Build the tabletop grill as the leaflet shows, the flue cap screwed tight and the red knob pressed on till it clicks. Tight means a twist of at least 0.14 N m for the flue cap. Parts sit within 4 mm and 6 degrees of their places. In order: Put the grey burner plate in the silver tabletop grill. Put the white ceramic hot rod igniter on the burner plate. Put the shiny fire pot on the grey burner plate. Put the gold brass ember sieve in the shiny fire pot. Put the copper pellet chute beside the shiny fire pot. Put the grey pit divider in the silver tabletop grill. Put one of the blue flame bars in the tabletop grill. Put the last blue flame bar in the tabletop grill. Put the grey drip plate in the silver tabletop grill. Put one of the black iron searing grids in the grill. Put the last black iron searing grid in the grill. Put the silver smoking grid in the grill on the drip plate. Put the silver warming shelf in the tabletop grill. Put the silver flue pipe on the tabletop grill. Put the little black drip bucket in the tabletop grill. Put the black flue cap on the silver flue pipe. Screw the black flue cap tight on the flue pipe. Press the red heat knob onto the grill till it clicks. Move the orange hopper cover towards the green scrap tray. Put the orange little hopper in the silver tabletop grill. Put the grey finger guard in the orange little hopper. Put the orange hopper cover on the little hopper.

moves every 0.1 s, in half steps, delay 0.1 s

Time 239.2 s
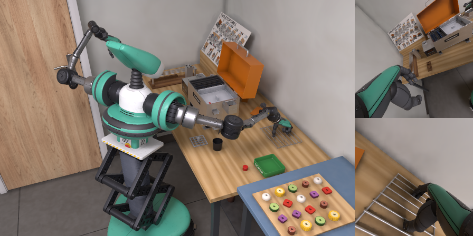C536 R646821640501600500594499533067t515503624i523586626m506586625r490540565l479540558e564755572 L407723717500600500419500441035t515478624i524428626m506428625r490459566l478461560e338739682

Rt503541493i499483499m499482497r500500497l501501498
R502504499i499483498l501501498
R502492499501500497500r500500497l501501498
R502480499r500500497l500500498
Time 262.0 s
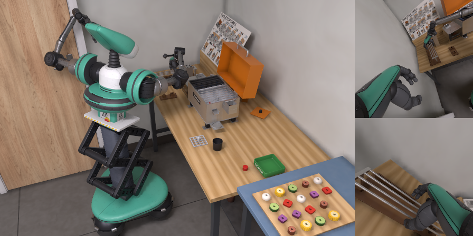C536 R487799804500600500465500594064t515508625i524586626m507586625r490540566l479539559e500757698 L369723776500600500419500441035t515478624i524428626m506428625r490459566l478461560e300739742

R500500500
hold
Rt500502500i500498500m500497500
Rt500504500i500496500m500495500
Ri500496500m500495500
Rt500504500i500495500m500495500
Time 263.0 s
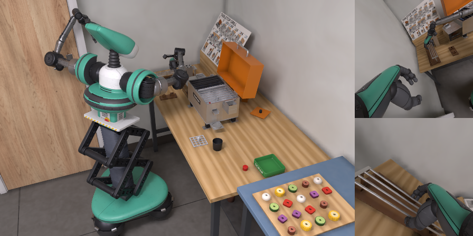C536 R486799804500600500465500594052t515512625i524579626m507579625r490540566l479539559e500757698 L369723776500600500419500441035t515478624i524428626m506428625r490459566l478461560e300739742

Rt500512499i499496500m500495499r500500498l500500498
Rt501521497i499493499m500491498r500500497
Rt501523496i499490498m499490497r500500497l501500497
Rt501523496i499487498m499487497r500500497
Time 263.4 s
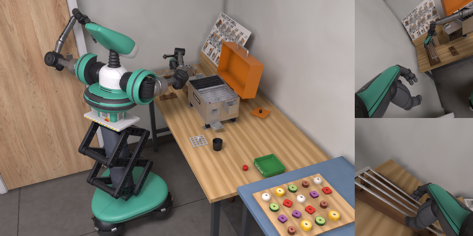C536 R486799804500600500465500594050t515514625i523578626m507578625r490540564l478539558e500757698 L369723776500600500419500441035t515478624i524428626m506428625r490459566l478461560e300739742

R500496500r500500497l501501497
R500486500r500500497
R500474500r500500497l500500498
R500464500r500501497l500500498
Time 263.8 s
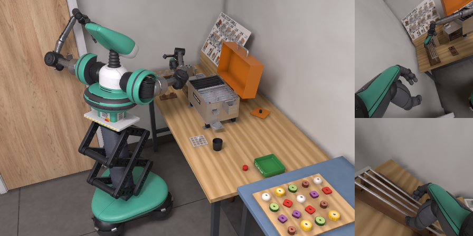C536 R487799804500600500465500594049t515514625i523577626m506577625r490540561l479540555e500757698 L369723776500600500419500441035t515478624i524428626m506428625r490459566l478461560e300739742

R499464498
R499474498
Rr500501498l500501498
hold
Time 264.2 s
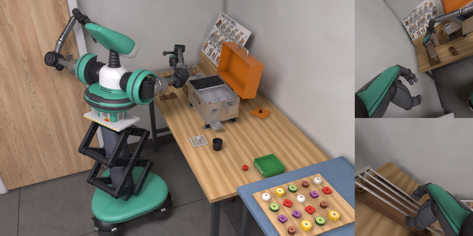C536 R486793804500600500465500594049t515514625i523577626m506577625r490541558l479540553e501755698 L369723776500600500419500441035t515478624i524428626m506428625r490459566l478461560e300739742

hold
Rr499501499l500501499
hold
R497498499
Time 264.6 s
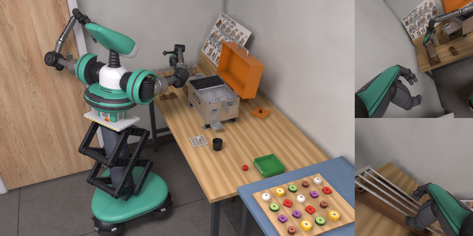C536 R487793804500600500465500594049t515514625i523577626m506577625r490542556l478541551e501755698 L369723776500600500419500441035t515478624i524428626m506428625r490459566l478461560e300739742

hold
hold
R499496498
hold
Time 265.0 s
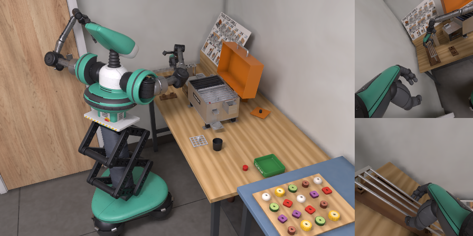C536 R486793804500600500465500594049t515514625i523577626m506577625r490542556l478542551e500755698 L369723776500600500419500441035t515478624i524428626m506428625r490459566l478461560e300739742

hold
R500474500
R500448500500502500500
R499414498500510500500
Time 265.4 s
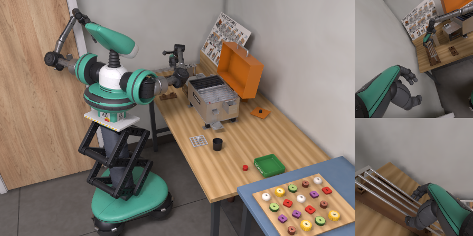C536 R486790804500600500465500594049t515514625i523577626m506577625r490542556l478542551e501753699 L369723776500600500419500441035t515478624i524428626m506428625r490459566l478461560e300739742

R499396498500518500500
R499382498500526500500
R498384496500530500500e501438506
R504392491500532500500e503440501
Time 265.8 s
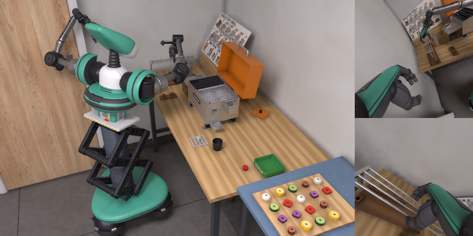C536 R486772804500600500476500597049t515514625i523577626m506577625r490542556l478542551e501746700 L369723776500600500419500441035t515478624i524428626m506428625r490459566l478461560e300739742

R511404483500532500500e505450497
R523422470500530500500e516462487
R534440457498530501500e528474472
R548458441498532501500
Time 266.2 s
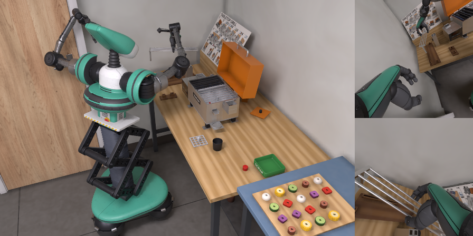C536 R489752800500600500499500600049t515514625i523577626m506577625r490542556l478542551e503735698 L369723776500600500419500441035t515478624i524428626m506428625r490459566l478461560e300739742

R559474428500532500500
R567490417499530498500
R572496413497530499500
R572498413498530501500
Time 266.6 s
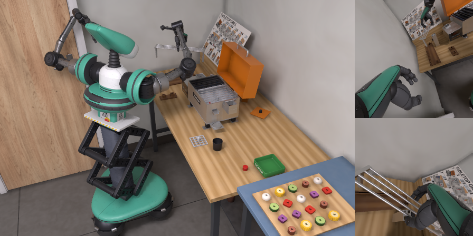C536 R501746787500600500522500598049t515514625i523577626m506577625r490542556l478542551e513735688 L369723776500600500419500441035t515478624i524428626m506428625r490459566l478461560e300739742

R572498413498530501500e542506426
R571500411498530501500e538504426
R572498410498532501500e532504424
R573500412498532501500e526506425
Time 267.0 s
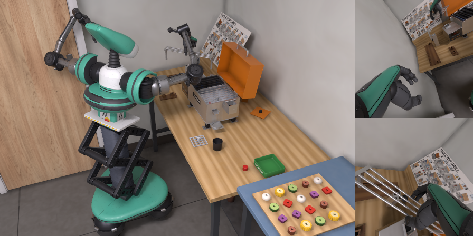C536 R516746769500600500543500590049t515514625i523577626m506577625r490542556l478542551e523737672 L369723776500600500419500441035t515478624i524428626m506428625r490459566l478461560e300739741

R573496412497530499500
R571498411497530499500
R571498411498530501500
R572498413498532501500
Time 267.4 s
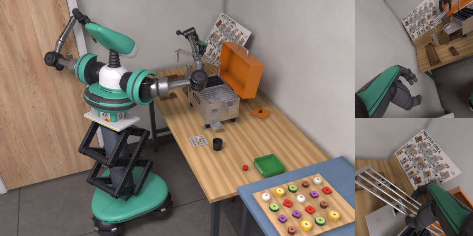C536 R531746750500600500562500578049t515514625i523577626m506577625r490542556l478542551e527738656 L369723776500600500419500441035t515478624i524428626m506428625r490459566l478461560e300739741

R572498413498532501500
R572498413497530499500
R569498412497530499500e499492433
R569496412498532501500
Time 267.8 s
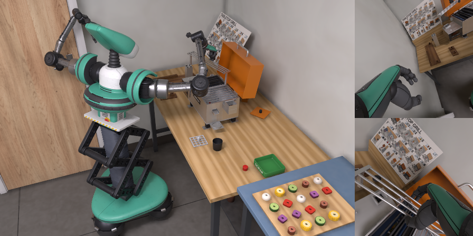C536 R546747732499600500578501562049t515514625i523577626m506577625r490542556l478542551e529739642 L369723776500600500419500441035t515478624i524428626m506428625r490459566l478461560e300739741

R568498414500532500500
R565504421500530500500
R558512429498528501500
R540518452497518499500
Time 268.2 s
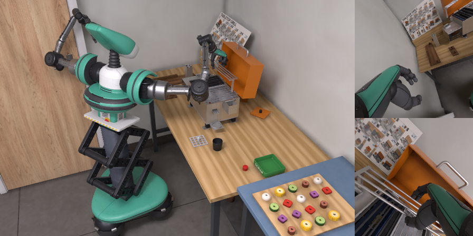C536 R561747715499600500590501543049t515514625i523577626m506577625r490542556l478542551e527738629 L369723776500600500419500441035t515478624i524428626m506428625r490459566l478461560e300739742

R522522473499508498500
R508516489
hold
hold
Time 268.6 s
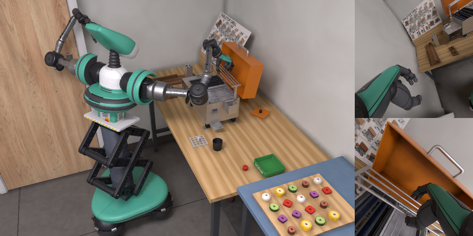C536 R567752708499600499594501535049t515514625i523577626m506577625r490542556l478542551e526739623 L369723776500600500419500441035t515478624i524428626m506428625r490459566l478461560e300739742

hold
hold
hold
hold
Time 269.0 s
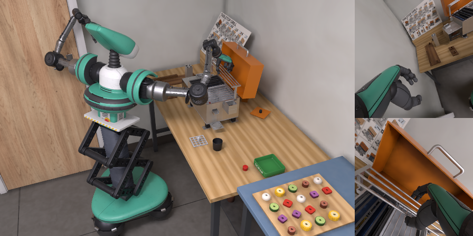C536 R567752708499600499594501535049t515514625i523577626m506577625r490542556l478542551e526739623 L369723776500600500419500441035t515478624i524428626m506428625r490459566l478461560e300739742

R498504501496500497500
R498510501494500497500
R498514501
R500512500497502499500
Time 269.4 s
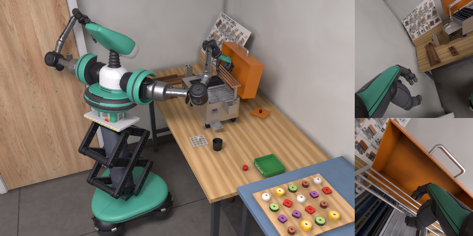C536 R567753708500600497593501535049t515514625i523577626m506577625r490542556l478542551e526739623 L369723776500600500419500441035t515478624i524428626m506428625r490459566l478461560e300739742

R499512498499502498500
R499512498
hold
hold
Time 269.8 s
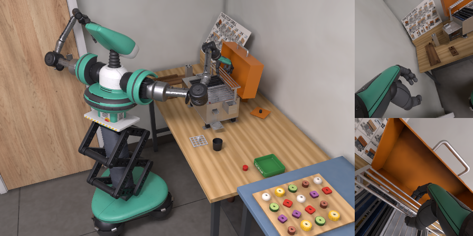C536 R567756708501600496594500535049t515514625i523577626m506577626r490542556l478542551e526740623 L369723776500600500419500441035t515478624i524428626m506428625r490459566l478461560e300739742

R498498501
hold
hold
hold
R500516500
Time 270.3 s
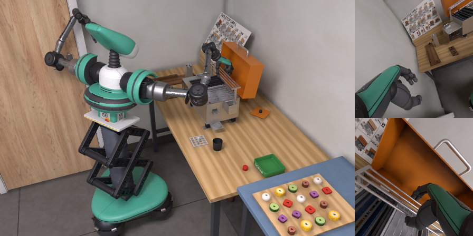C536 R567757708501600496594500535049t515514625i523577626m506577626r490542556l478542551e526740623 L369723776500600500419500441035t515478624i524428626m506428625r490459566l478461560e300739742

R500532500501500502500
R500532500
R498518501
R498506501
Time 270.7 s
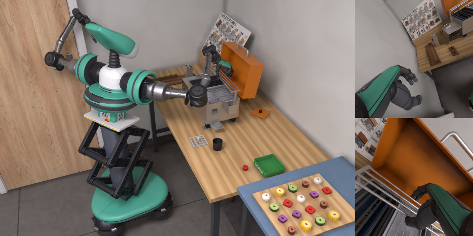C536 R567762708500600496594501535049t515514625i523577626m506577626r490542556l478542551e525741621 L369723776500600500419500441035t515478624i524428626m506428625r490459566l478461560e300739742

hold
R499500498
hold
R500502500t501518498i499491499m500491498r500501500
Rt500506500i500497500m500497500
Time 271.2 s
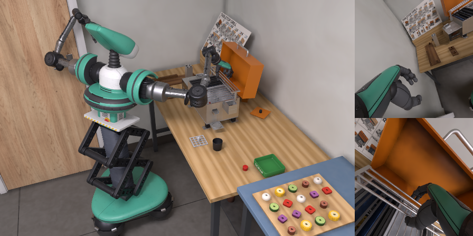C536 R567763708500600497594501535051t515512625i523578626m506578626r490543556l478542551e525741621 L369723776500600500419500441035t515478624i524428626m506428625r490459566l478461560e300739742

Rt500499500i500501500m500501500r500499500
Rt500499500r500499500
Rt500499500i500502500m500502500
Rt500498500i500502500m500502500
Rt500495500i500506500m500506500r500500501l500499501
Rt500496500r500498503
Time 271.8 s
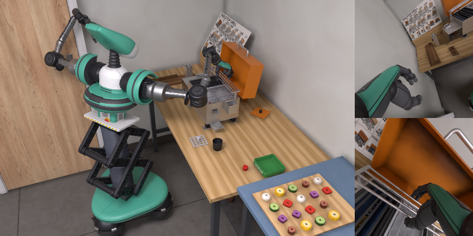C536 R567763708500600496594501535057t515510625i524581626m506581626r490542556l478542551e525741621 L369723776500600500419500441035t515478624i524428626m506428625r490459566l478461560e300739742

Rt500499500r500499506l500499504
Rr500499504l501499503
R499498498r500500503l501499506
R499490498r500500502
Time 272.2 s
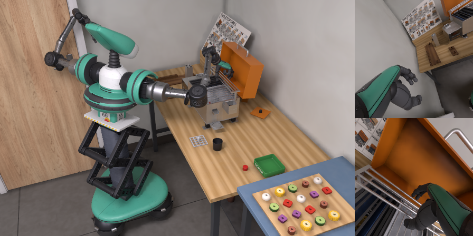C536 R567763708500600496594501535062t515508625i524585626m506585626r490540561l478540554e525741621 L369723776500600500419500441035t515478624i524428626m506428625r490459566l478461560e300739742

R500478500r500500502l501499504
R500460500r500500502l500500502
R498450501r500500502
R498464501r500500502l500500501
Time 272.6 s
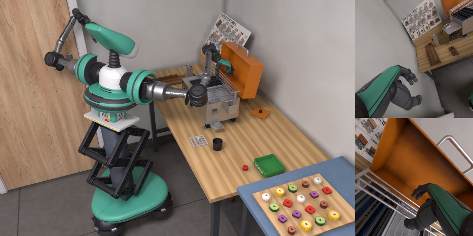C536 R567756708500600497594501535061t515509625i524585626m506585626r490540564l478539559e526740623 L369723776500600500419500441035t515478624i524428626m506428625r490459566l478461560e300739742

Rr500500502
hold
hold
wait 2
R489498517
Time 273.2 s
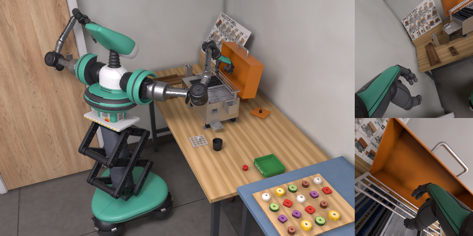C536 R567754708500600496594501535061t515509625i524585626m506585626r490540566l478539560e526740624 L369723776500600500419500441035t515478624i524428626m506428625r490459566l478461560e300739742

R476498540e508498532
R458500567e511498555
R447500584
R443500593
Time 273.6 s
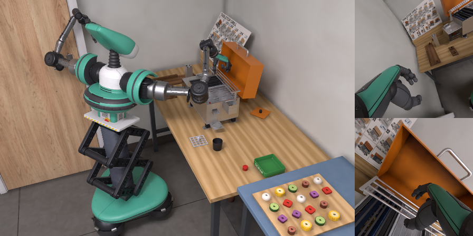C536 R562754715500600497594501535061t515509625i523585626m506585626r490540566l478539560e528740630 L369722776500600500419500441035t515478624i524428626m506428625r490459566l478461560e300739742

R443500593503502501500
R443500593
R442500592
R440500592e487492591
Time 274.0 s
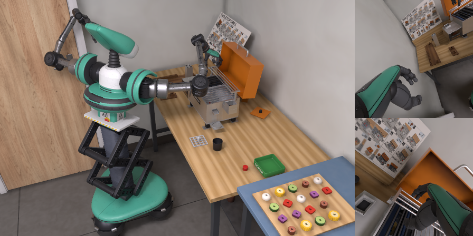C536 R548754737500600498594501534061t515509625i524585626m506585626r490540566l478539560e528741653 L369723776500600500419500441035t515478624i524428626m506428625r490459566l478461560e300739741

R440498592e480490587
R443500593502502499500e474490588
R443500593e467490587
R442500592e461486588
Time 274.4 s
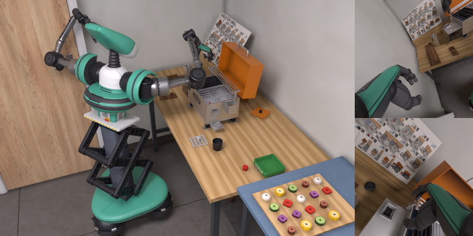C536 R537754754500600498594501533061t515509625i524585626m506585626r490540566l478539560e524739668 L369722776500600500419500441035t515478624i524428626m506428625r490459566l478461560e300739742

R442498592503500501500
R442500592
R443504589
R448512582502502499500
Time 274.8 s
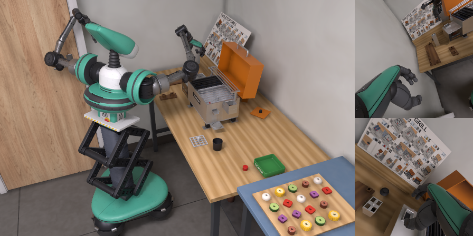C536 R525754773499600498594501533061t515509625i524585626m506585626r490540566l478539560e515736686 L369723776500600500419500441035t515478624i524428626m506428625r490459566l478461560e300739742

R456524571
R466544556
R476560540
R487560523
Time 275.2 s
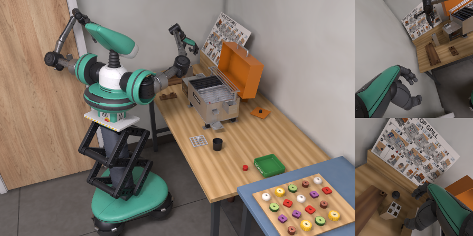C536 R515761789500600499595501532061t515509625i524585626m506585626r490540566l478539560e501737700 L369723776500600500419500441035t515478624i524428626m506428625r490459566l478461560e300739742

R497550511e499520498
R499530503
hold
R499500498502500499500
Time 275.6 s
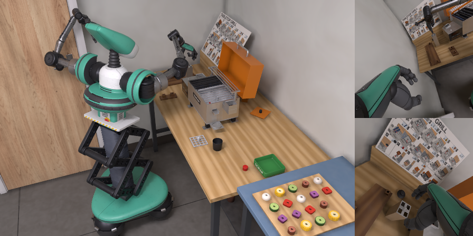C536 R513770792500600499595500532061t515509625i524585626m506585626r490540566l478539560e501740700 L369722776500600500419500441035t515478624i524428626m506428625r490459566l478461560e300739741

hold
hold
hold
hold
R503510501
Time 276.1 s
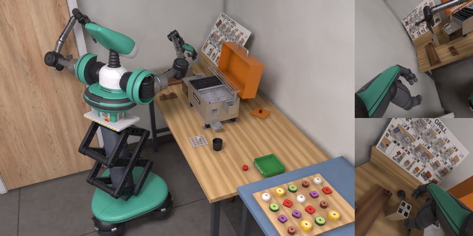C536 R513770791500600500595500532061t515509625i524585626m506585626r490540566l478539560e501740700 L369723776500600500419500441035t515478624i524428626m506428625r490459566l478461560e300739741

R505524502
R505538502
R506544503
R505544502
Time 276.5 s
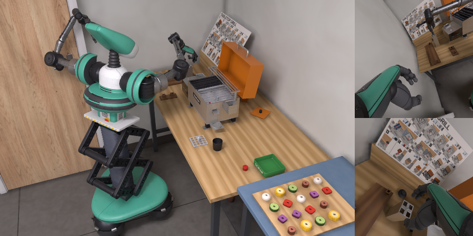C536 R514776792500600500595500532061t515509625i524585626m506585626r490540566l478539560e502742700 L369723776500600500419500441035t515478624i524428626m506428625r490459566l478461560e300739741

R503538501
R502532499
R500528500
R500524500
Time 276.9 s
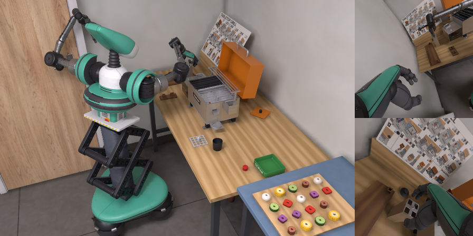C536 R515784792500600500595500532061t515509625i524585626m506585626r490540566l478539560e502747699 L369723776500600500419500441035t515478624i524428626m506428625r490459566l478461560e300739741

R500518500
R500508500
hold
hold
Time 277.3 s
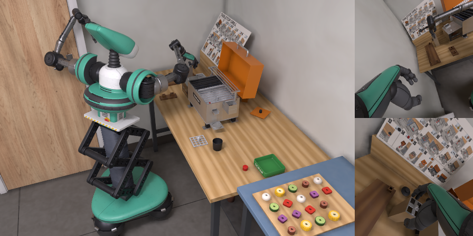C536 R515787792500600500595500532061t515509625i524585626m506585626r490540566l478539560e502748699 L369723776500600500419500441035t515478624i524428626m506428625r490459566l478461560e300739741

Rt500501500i500498500m500497500
Rt500503500i500496500m500495500
Ri500496500m500495500
Rt500504500i500495500m500495500
Ri500495500m500494500
Rt500504500i500495500m500494500
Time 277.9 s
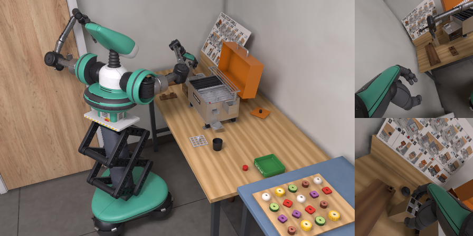C536 R515787792500600500595500532054t515511625i523580626m506579626r490540566l478539560e502748699 L369723776500600500419500441035t515478624i524428626m506428625r490459566l478461560e300739741

Rt500504500i500494500m500494500
Rt500504500i500494500m500494500
Rt500505500i500494500m500494500
Rt500500499i500494500m500499500
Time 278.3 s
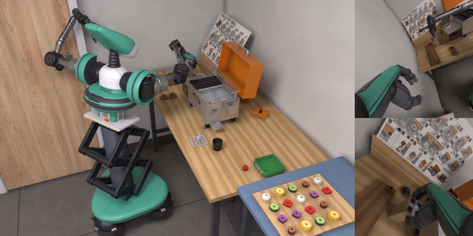C536 R515787792500600500595500532043t515515625i523573626m506572626r490540566l478539560e502748699 L369723776500600500419500441035t515478624i524428626m506428625r490459566l478461560e300739741

Rt500502499i500499499m500498499
Rt501517497i499493498m500492497r500500499l501500499
R500496500t503532492i499487496m500485494r500500497l501500497
R500484500t504542487i498481494m499480492
